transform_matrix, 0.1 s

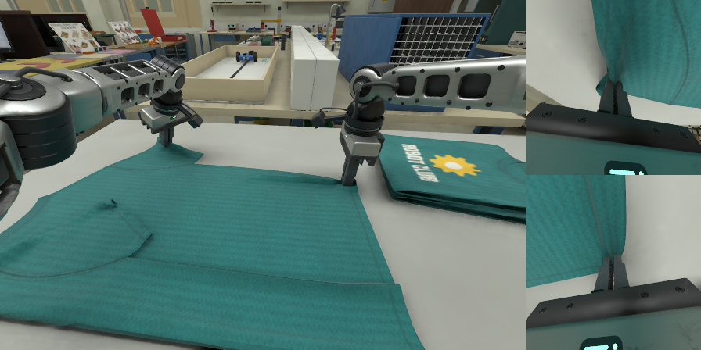R 551 -144 819, 0 0 -100, 100 -1 0, 5. L 669 340 831, 23 36 -91, -86 51 -1, 3. Base. Head 6 36. Camera 127 9 1123, 81 8 -58, 10 -100 0
right matrix: 0.007 1.000 0.002 0.551 1.000 -0.007 -0.002 -0.144 -0.002 0.002 -1.000 0.819; gripper: 0.005
left matrix: -0.456 -0.861 0.226 0.669 -0.784 0.509 0.355 0.340 -0.421 -0.015 -0.907 0.831; gripper: 0.003
base: 0.000 0.000 0.000
head: 0.098 0.622

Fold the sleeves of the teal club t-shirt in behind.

right matrix: 0.007 1.000 -0.006 0.548 1.000 -0.007 0.004 -0.144 0.004 -0.006 -1.000 0.826; gripper: 0.004
left matrix: -0.432 -0.875 0.217 0.660 -0.808 0.482 0.338 0.339 -0.401 -0.030 -0.916 0.849
head: 0.101 0.624
